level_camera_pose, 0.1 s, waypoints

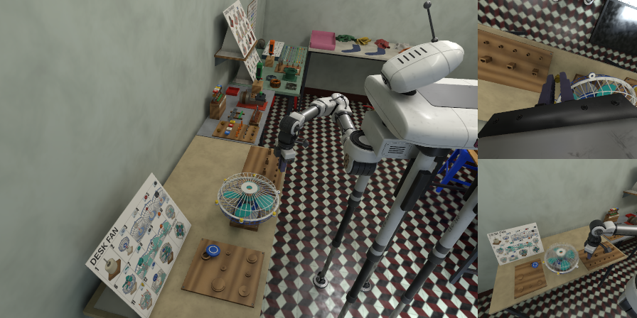R 236 857 1068, 0 100 1, 28 1 -96, 12. Base. Camera 1044, 3 61 79, 100 -5 0
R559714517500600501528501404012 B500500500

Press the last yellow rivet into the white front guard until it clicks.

R558713509499600501529501404000 B499500500
